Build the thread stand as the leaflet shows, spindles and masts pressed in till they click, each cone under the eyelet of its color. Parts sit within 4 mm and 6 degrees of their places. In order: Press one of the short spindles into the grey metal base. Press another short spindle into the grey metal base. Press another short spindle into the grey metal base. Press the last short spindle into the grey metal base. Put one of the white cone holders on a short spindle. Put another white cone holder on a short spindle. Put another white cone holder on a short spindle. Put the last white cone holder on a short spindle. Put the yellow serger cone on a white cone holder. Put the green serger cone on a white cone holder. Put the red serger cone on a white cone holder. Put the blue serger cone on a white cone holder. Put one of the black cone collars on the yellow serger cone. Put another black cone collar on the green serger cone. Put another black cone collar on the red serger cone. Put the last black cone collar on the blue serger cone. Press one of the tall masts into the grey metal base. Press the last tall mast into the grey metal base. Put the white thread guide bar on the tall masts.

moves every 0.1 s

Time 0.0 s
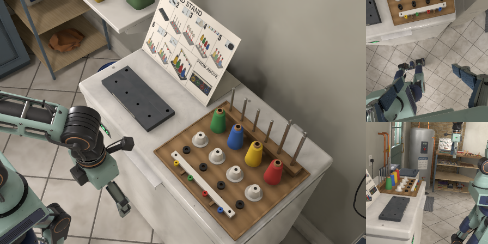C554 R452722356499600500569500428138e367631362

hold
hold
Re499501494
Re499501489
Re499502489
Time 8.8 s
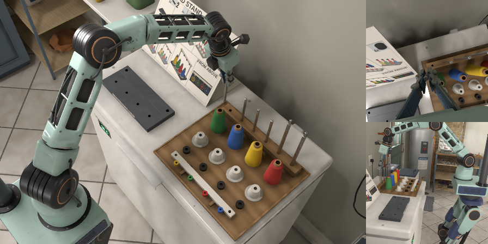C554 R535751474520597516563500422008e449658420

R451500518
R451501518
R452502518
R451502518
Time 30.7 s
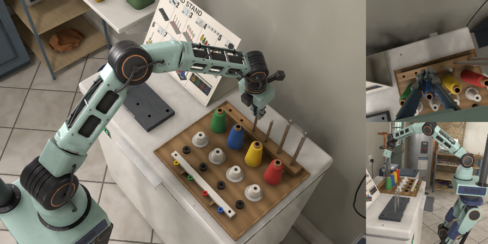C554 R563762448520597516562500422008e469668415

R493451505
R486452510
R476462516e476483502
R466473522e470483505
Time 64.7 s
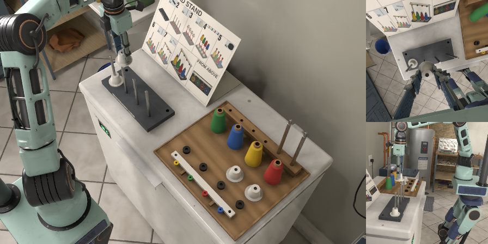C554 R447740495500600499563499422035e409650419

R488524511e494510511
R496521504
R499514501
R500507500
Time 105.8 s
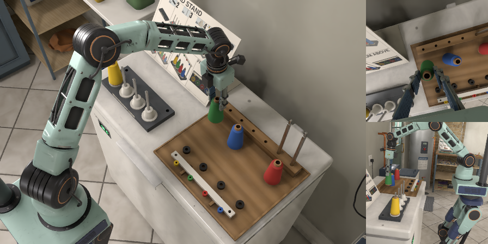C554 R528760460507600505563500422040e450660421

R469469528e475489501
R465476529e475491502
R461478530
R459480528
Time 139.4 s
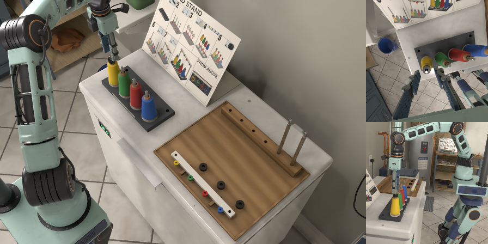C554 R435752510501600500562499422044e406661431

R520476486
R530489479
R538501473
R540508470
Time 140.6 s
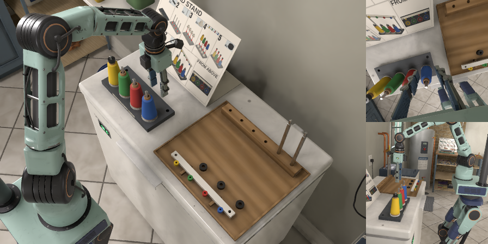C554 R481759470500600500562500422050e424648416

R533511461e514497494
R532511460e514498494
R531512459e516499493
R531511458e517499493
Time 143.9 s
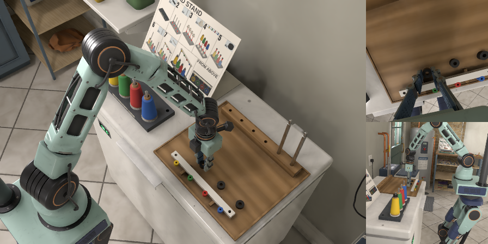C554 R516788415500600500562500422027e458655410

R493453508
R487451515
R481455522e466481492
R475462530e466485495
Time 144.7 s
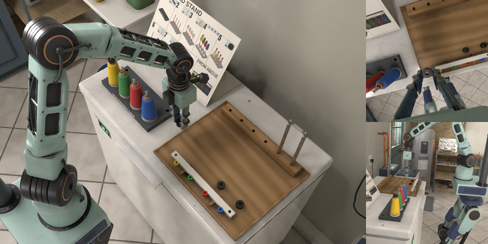C554 R495759439501600499562499422027e432641403

R464485541
R464485541
R465485540
R465485540e483502507
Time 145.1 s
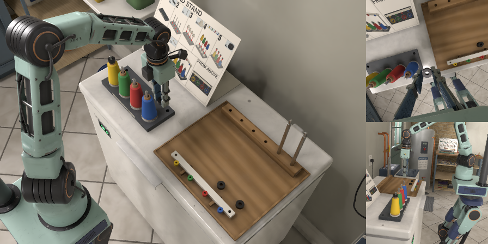C554 R482753455501600499562499422027e424641404

R465486539
R465485540
R466485540
R465486540
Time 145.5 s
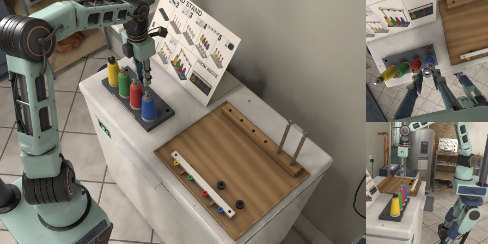C554 R465745474500600499562499422027e418642408

R464486540
R464489540
R465494539e487514520
R471508533e488515521
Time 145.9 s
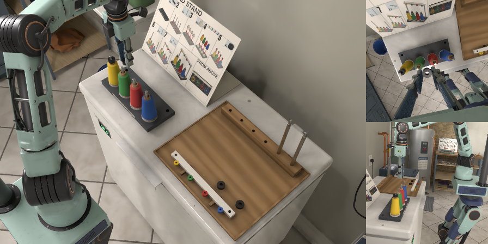C554 R451741489500600498562498422027e413647415

R479520525
R489524514
R495523506
R499516501
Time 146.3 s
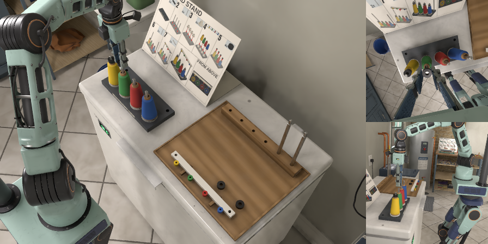C554 R445752497500600499562499422027e410653422

R501508500
hold
R500501499
hold
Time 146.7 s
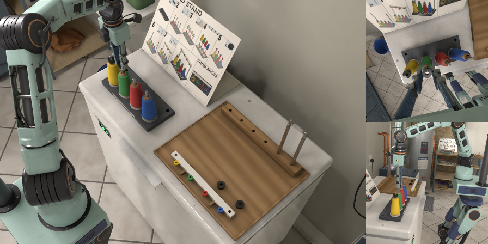C554 R445753496500600499562499422027e410653422

R500500500
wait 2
R500501500
R500503501
R500504501
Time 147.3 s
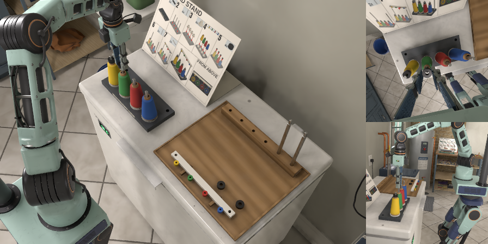C554 R445754497500600499562499422027e410653423

R500504500
R500504499
R500505499
R500508500
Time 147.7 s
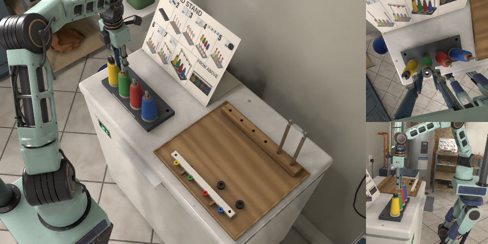C554 R445755496500600499562499422027e410654423

R500510501
R500511501
R500510500
R500509500
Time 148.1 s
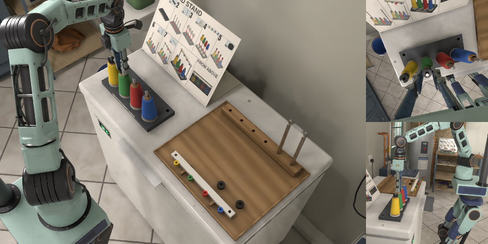C554 R445760497500600499562499422027e410655425

R500507500
hold
hold
R500501500500500500517
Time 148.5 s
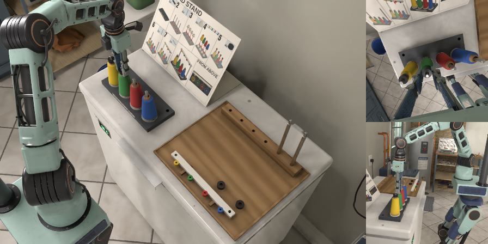C554 R445762497500600499562499422027e411655425

hold
R500500500
hold
hold
hold
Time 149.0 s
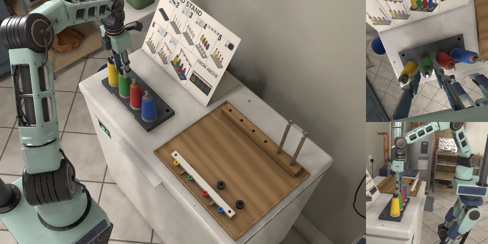C554 R445762497500600499562499422044e411655425

R500498500
R500490500
R500480499
R503471497
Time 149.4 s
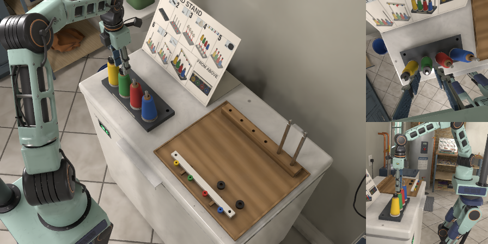C554 R445757496500600499562499422044e411654424

R509467494
R522476486
R532489477e510491489
R538501471e511493491
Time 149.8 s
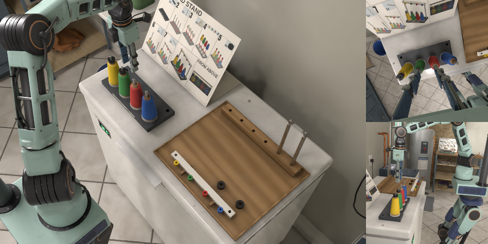C554 R454747490500600499562499422044e414649418

R541508469
R542511467
R540512466500500500506
R539512465
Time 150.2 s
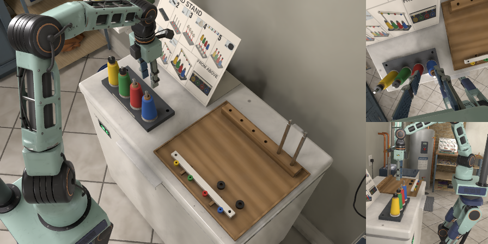C554 R473752474500600500563500422048e421646414

R538511465
R538511464
R537511463
R537512461e515500497
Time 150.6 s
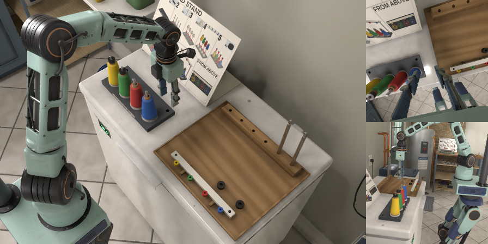C554 R488757460500600500563500422050e429645411

R535511461
R534511460
R532511460
R532511459
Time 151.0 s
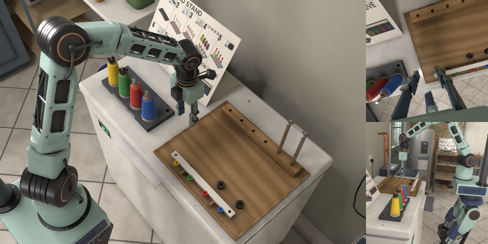C554 R504762441499600500563500422050e437645409

R531511459
R530512457
R529512456
R528512455e520506495
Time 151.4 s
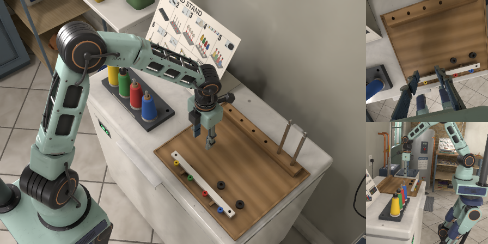C554 R517767422499600500563500422050e446647405

R527512455
R526516455
R524521457
R519529465
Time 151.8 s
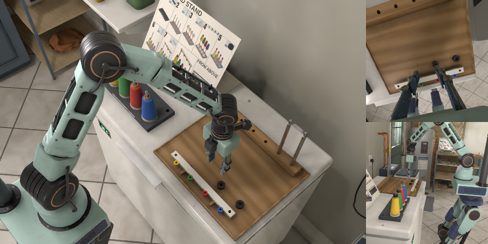C554 R528776403499600500563501422050e457651402

R514534473
R508531485
R503525493
R500515498
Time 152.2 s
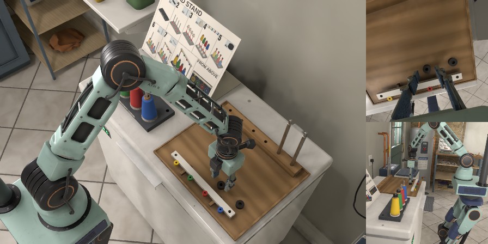C554 R531788397499600500562500422050e467657402

R500507500
R500503500
hold
hold
hold
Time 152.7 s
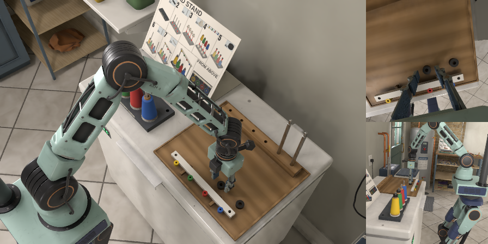C554 R531789397500600500562500422050e468658402

R500506501
R500512501
R501513501
R501510500500500500468
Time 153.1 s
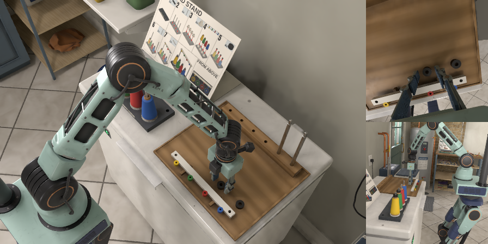C554 R531793398500600500562500422050e470660403

R500506500
R500503500
hold
hold
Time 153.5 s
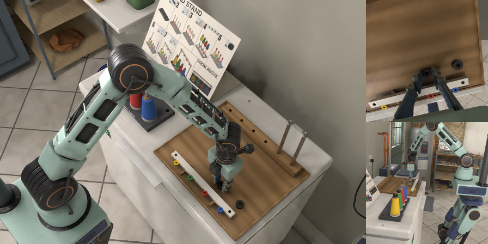C554 R531795398500600500562500422027e471661403

hold
hold
R500490500500500499490
R499478501e487489502
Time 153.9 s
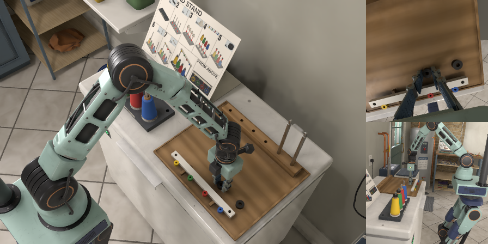C554 R531794398500600500562500422027e470660402

R493466507e478483502
R487461515
R478465525
R471472533
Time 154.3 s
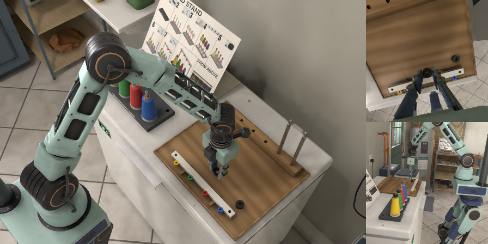C554 R527780402501600500562500422027e458651403

R468478537
R467481538
R466483539
R466483539
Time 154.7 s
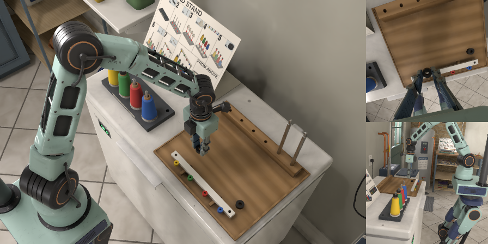C554 R513770418501600500562499422027e443645404

R466482539500500501500
R466482539e475494501
R466482539e476495501
R466482539e479496500
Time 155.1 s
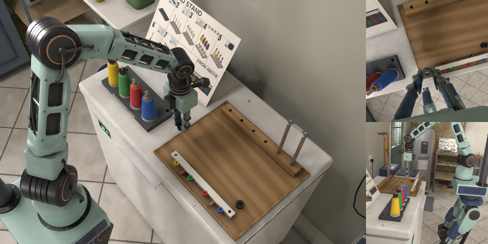C554 R496761437501600499562499422027e432642404

R466482538e481497499
R466482538e483498500
R466482539
R466483538
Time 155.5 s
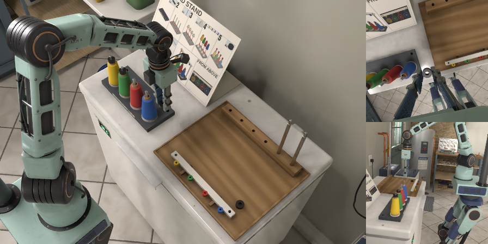C554 R482753454501600499562499422027e424640404

R466483538
R466483538
R466484538
R467487538
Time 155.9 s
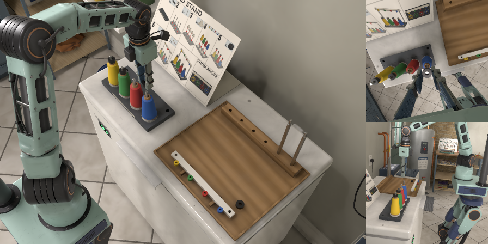C554 R467746471501600499562499422027e418642406

R472497533
R478509525e491510516
R487518514501500501500e494509514
R495520506
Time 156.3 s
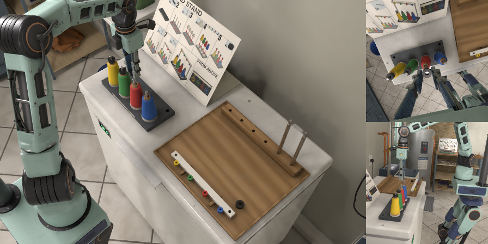C554 R457748482500600499562499422027e415646413

R500515501
R500508500
hold
R500501500
